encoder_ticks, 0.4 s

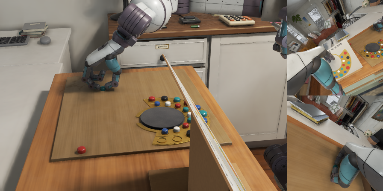R joints 129 32 -90 97 56 -81 77, 867 -52 14, 0 0 -100, 98 -18 0, 5, tips 24 38 134, 27 72 136, 9 55 93. L joints 42 87 45 115 93 -103 24, 508 527 321, 0 0 -100, -100 0 0, 119, tips 21 14 152, 30 -130 154, 6 -130 154. Torso joints 267. Base. Camera 858 1009 479, -11 -90 -43, -99 13 -2
3512,2414,1024,3146,2683,1124,2925,5,24,38,134,27,72,136,9,55,93,2524,3040,2561,3361,3112,878,2321,119,21,14,152,30,-130,154,6,-130,154,267,0,0,2048

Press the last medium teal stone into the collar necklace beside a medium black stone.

3530,2404,1023,3150,2698,1111,2933,0,25,44,131,28,66,133,9,54,87,2524,3038,2561,3361,3111,877,2321,119,21,14,152,30,-130,154,6,-130,154,267,0,0,2048
